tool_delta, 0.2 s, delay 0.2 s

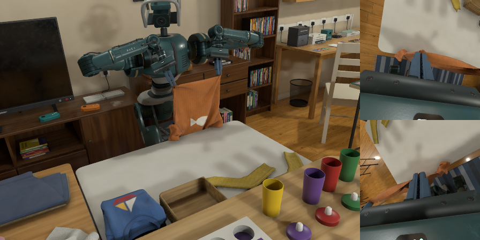R -57 438 1337, 39 88 -27, -92 36 -15, 3. L 170 433 1455, 2 87 -49, -85 -24 -46, 3. Base. Camera 1496, -2 42 91, 100 6 0

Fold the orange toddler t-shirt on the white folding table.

R536497559500500499502 L534490559500500500503 B500500500
